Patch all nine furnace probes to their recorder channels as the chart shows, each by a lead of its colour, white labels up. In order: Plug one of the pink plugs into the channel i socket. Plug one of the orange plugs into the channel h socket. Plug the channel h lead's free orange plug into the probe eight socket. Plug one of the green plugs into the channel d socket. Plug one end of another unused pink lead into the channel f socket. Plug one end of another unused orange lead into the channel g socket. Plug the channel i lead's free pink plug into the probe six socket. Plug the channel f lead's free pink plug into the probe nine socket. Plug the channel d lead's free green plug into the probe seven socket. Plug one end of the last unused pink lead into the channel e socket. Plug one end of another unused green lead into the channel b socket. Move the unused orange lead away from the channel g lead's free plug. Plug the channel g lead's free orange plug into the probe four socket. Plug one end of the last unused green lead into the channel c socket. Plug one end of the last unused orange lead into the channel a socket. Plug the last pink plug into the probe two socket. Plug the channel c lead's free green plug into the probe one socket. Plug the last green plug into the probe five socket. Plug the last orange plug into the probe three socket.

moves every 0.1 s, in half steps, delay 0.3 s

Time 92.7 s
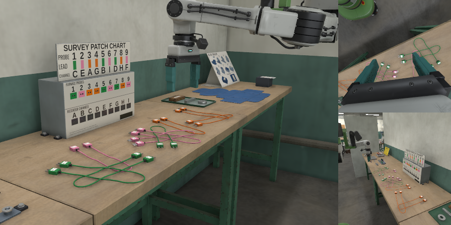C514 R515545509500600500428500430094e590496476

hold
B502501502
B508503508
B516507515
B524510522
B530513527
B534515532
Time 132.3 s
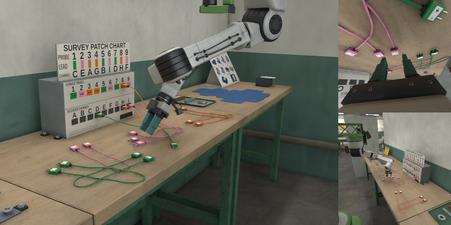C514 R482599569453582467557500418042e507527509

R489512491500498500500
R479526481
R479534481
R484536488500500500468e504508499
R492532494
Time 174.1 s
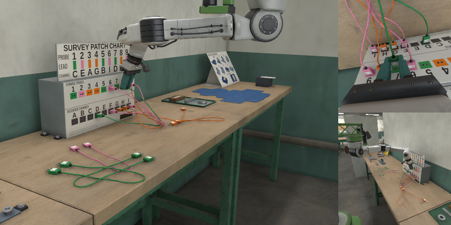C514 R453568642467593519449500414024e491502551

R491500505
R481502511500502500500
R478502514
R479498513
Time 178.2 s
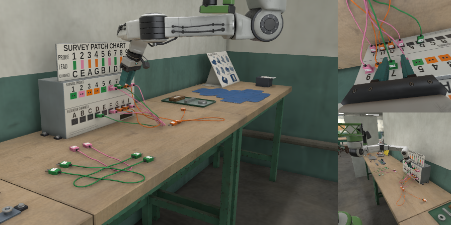C514 R454563634467592521447500415034e491499542

R462546395504510507500
R465546395504510507500e546532412
R466546397507510508500e548532421
R463546397507510508500e552532426
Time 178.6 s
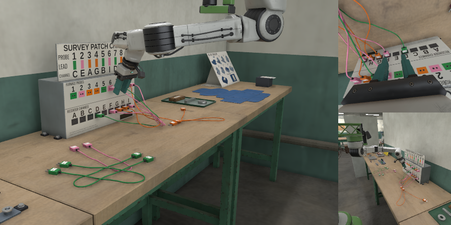C514 R449570612465590526442501419041e497508519

R463546397507510508500
R465544395505510506500
R468544396505508506500
R469544397505508506500e549542462
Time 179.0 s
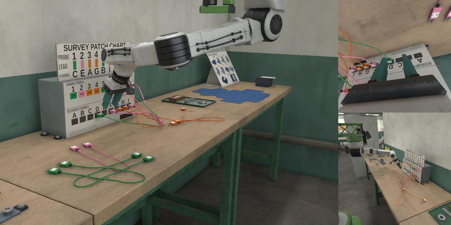C514 R440581587462586533435500424042e510518499

R474544403505508506500e544540472
R479540412504506505500
R490538440
R495532467
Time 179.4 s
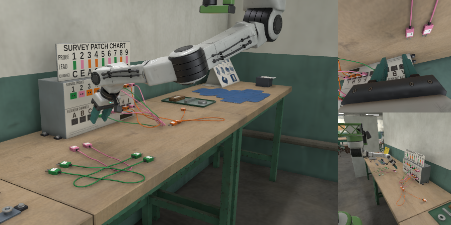C514 R434590567461584538431501428042e519525492

R498522489
R499510496
hold
R500500500
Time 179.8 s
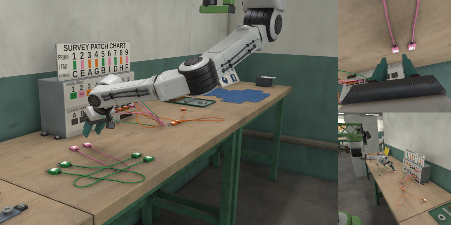C514 R432598554460582541429501430042e525532490

hold
hold
R491512511
R482528519500500503500
R481536521500498503500
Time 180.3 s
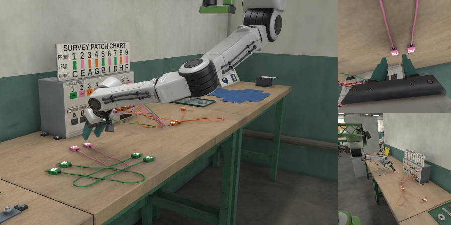C514 R431599553460582541429500429042e525533490

R488536513500498500468
R492530507500498500500
R497522503
R500512500
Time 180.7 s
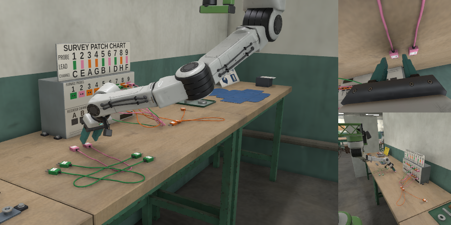C514 R428605557459582540430500429042e523536494

Re499496498
hold
R500498500500500500490
R500498500500500500490
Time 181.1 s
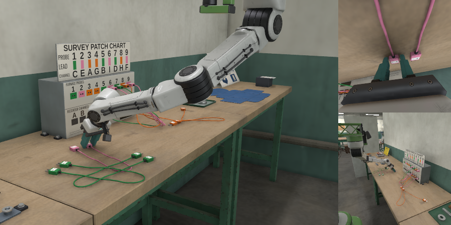C514 R427609557459582540430500429027e522539497

R502498499500500500490
hold
hold
hold
hold
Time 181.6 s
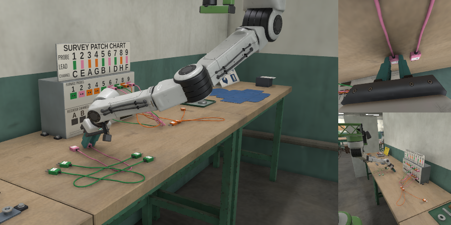C514 R428609557459582540430500429024e522538497

hold
R500468500
R501432502
R506402510500496500500e492438467
R518392527500492500500e490426467
R537406555500490500500
R557436581500488500500
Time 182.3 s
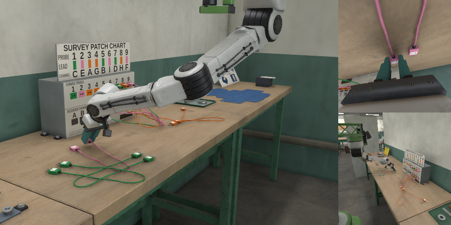C514 R428600557458582540430500428024e521531492

R570468598502488499500
R574488603500488497500e473488524
R573500606500486497500e468504539
R572504607500486500500e465516551
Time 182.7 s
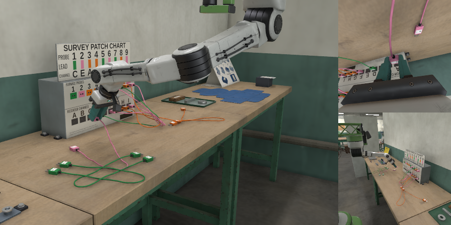C514 R435584568455582537435499424024e519522489

R565508608500488500500e461526565
R549516611500488500500e457532582
R511530610502490499500e456534599
R473544603502494499500e462532602
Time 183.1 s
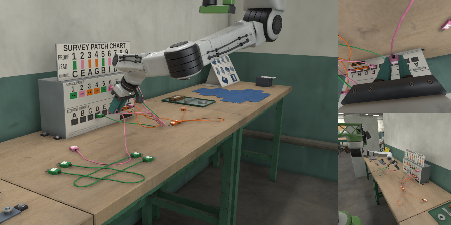C514 R452583593452582532444500417024e511523500

R449548576e471524589
R441540551e481516570
R447522533e487506549
R457508524e487498537
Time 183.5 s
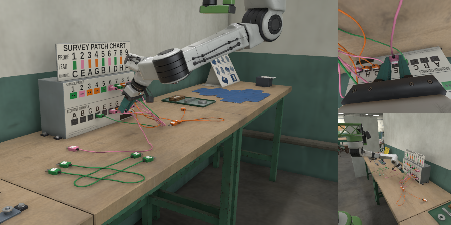C514 R454589613451582530449500414024e504529516

R469498513
R478496508
R488498505
R494500502
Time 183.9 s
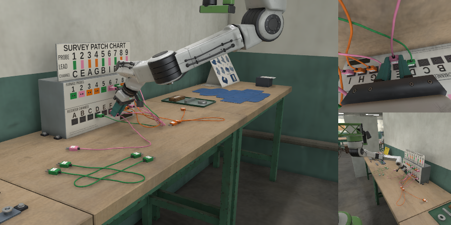C514 R443595622451582530449500414024e501530528

hold
R498498501
hold
hold
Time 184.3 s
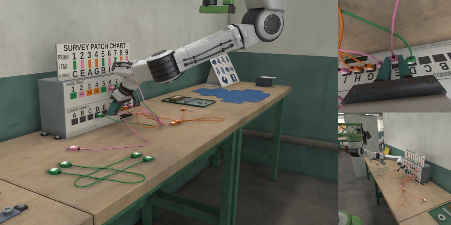C514 R440595623451582530449500414024e500530531

R494500502498498501500
R487500506
R482500510
R479500510
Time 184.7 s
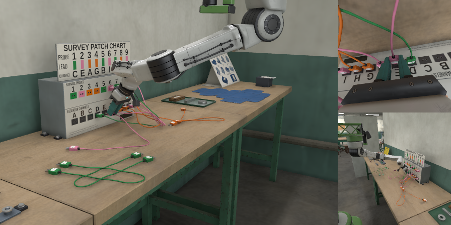C514 R440595623451582530449500414024e500530531

R479500513
R479498513
R478498511
R475500514
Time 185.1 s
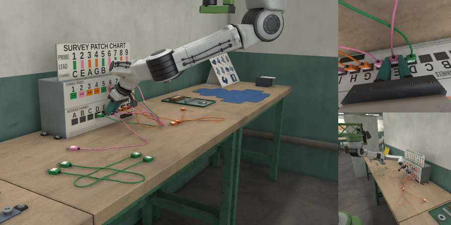C514 R436595625451582529449500414024e499529535

hold
hold
R494500502
R503498497
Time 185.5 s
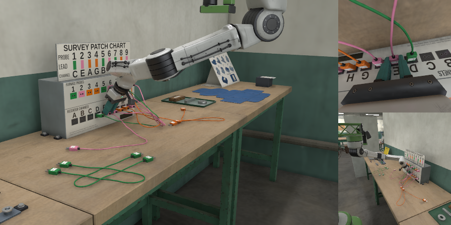C514 R434595626452583528449500414024e498529537

R505498496
hold
hold
R504498499500500500510
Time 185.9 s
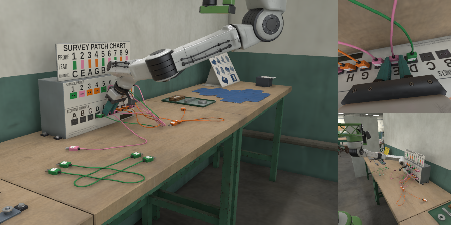C514 R434595626451582529449500414024e499530536

hold
hold
hold
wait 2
R503496497e498490494
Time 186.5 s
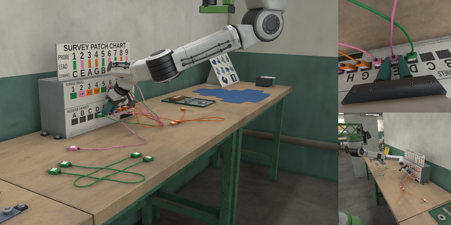C514 R434595626450582529449500414025e499530536

R524482485
R545466466500502500500
R561462436500516500500
R566464411500534500500e536478376
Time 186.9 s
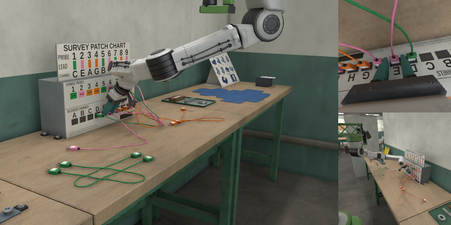C514 R435594626450582529449500414034e499529535

R558478394500548500500e549472365
R548492387500556500500e559472372
R537502393500558497500e556470393
R528504401502556499500e555484417
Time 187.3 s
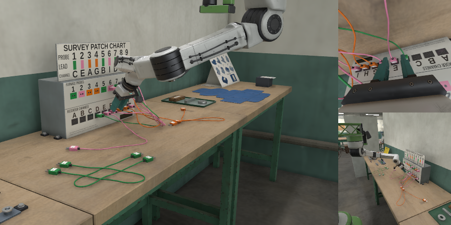C514 R448586611455582537436499423034e503526517

R522506407500554500500e558510436
R524506405500556500500
R527506403502558499500e559544462
R529506393500564500500e556554476
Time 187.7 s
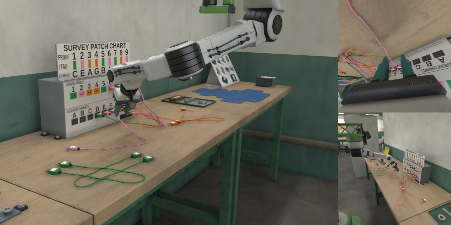C514 R455587589474582551411499455034e515521494

R534510380500570500500
R537512372500572500500
R536512368500570500500
R536518371498564501500
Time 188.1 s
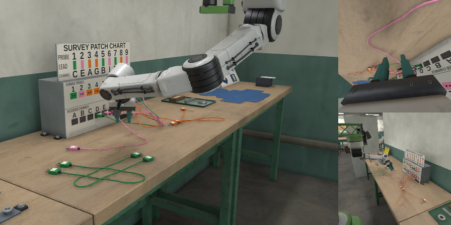C514 R462589564502582557400500504034e529531485

R536526376497556500500e498480491
R529534403497542500500e495486497
R518538439497524500500
R509534471497512500500
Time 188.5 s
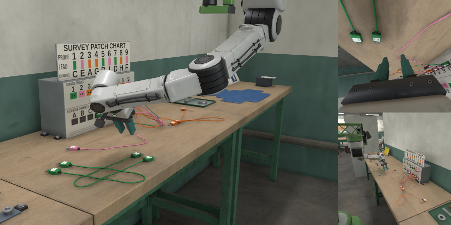C514 R470593537527582551412499548034e531529482

R504518489
R502508496
hold
hold
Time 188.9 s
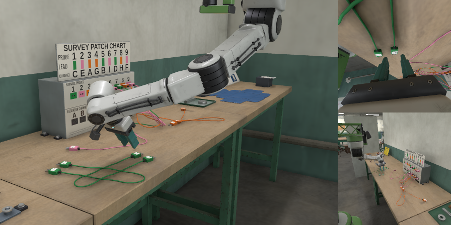C514 R473599528533582547418500558034e531529483

hold
R509512513500512500500
R515526527500524500500
R516536528500524500500
